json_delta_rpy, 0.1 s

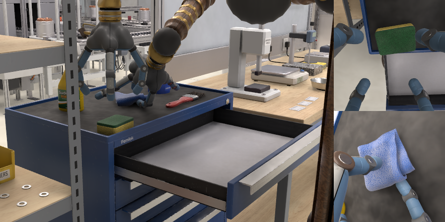R 660 -80 1003, 65 -30 -70, -63 29 -72, 40, tips 0 -30 179, 144 0 159, 1 30 179, -142 0 161. L 533 179 1085, 0 1 -100, 67 -74 -1, 115, tips 0 67 179, 67 0 179, 0 -67 179, -67 0 179. Camera -304 1051 1356, 57 -77 -27, -80 -60 1

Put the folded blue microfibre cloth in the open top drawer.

{"right": {"position": {"x": -2.3, "y": 1.0, "z": 0.1}, "grip": 0.18, "ring": {"ring_x": -0.9, "ring_y": 0.0, "ring_z": 0.2}}}
